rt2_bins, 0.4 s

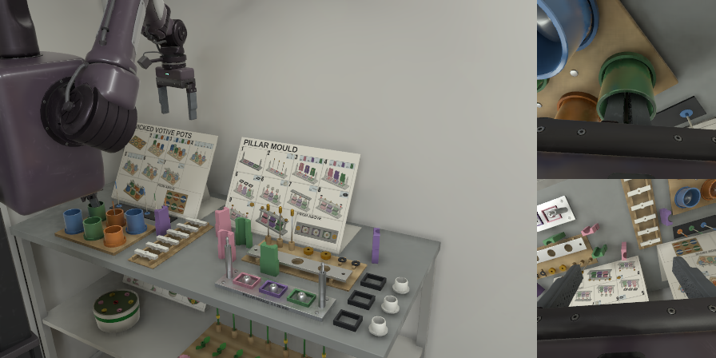R 472 85 421, 0 0 -100, 0 100 0, 110. L 387 467 34, 18 -12 -98, 55 83 0, 6. Base. Camera -325 -970 729, 69 63 -37, 67 -75 -3

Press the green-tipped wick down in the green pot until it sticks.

0 128 128 128 128 128 128 0 127 128 126 128 128 128 237 128 128 128
